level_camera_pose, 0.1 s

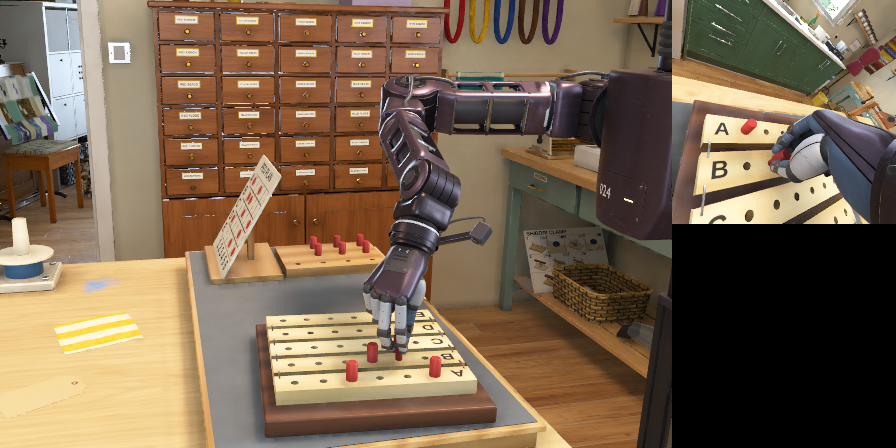R 87 378 818, 0 100 0, -51 0 -86, 6, tips 12 30 105, 20 47 105, 5 50 105, -9 36 47, -18 35 43. Base. Camera 480, 0 27 96, 100 -2 0
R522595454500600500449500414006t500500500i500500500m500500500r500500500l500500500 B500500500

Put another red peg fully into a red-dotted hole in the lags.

R522592455500600500449500414011t500497500i500503500m500503500
